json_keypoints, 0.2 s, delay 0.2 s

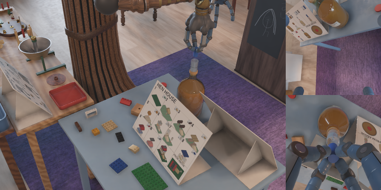R 734 -150 421, 0 -1 -100, 78 -62 0, 17, tips 0 -19 178, 18 0 179, 0 17 178, -18 0 178. L 625 255 382, 27 -74 -61, -96 -26 -11, 195, tips 0 110 179, 110 0 179, 0 -110 179, -110 0 179. Base. Camera 1307 -1379 1257, -45 61 -65, 81 59 0
{"right": {"points": [734.0, -148.9, 541.4, 719.6, -138.0, 421.3, 748.6, -161.2, 421.5], "thumb": [0.0, -19.4, 178.0], "index": [18.4, -0.3, 178.7], "middle": [0.2, 17.3, 178.4], "ring": [-18.2, -0.3, 178.4]}, "left": {"points": [592.3, 344.1, 455.3, 521.7, 226.6, 370.4, 728.2, 283.3, 393.6], "thumb": [0.0, 109.8, 178.8], "index": [109.9, 0.0, 178.8], "middle": [0.0, -109.9, 178.8], "ring": [-109.9, 0.0, 178.8]}, "base": [0.0, 0.0, 0.000]}

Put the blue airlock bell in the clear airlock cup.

{"right": {"points": [733.6, -154.0, 492.1, 725.8, -144.6, 372.2, 743.0, -158.4, 372.1], "thumb": [0.0, -10.2, 172.8], "index": [3.4, -0.7, 170.7], "middle": [1.6, 3.3, 170.4], "ring": [-3.3, 1.2, 170.4]}, "left": {"points": [592.2, 343.9, 455.3, 521.7, 226.3, 370.5, 728.2, 283.0, 393.6]}}
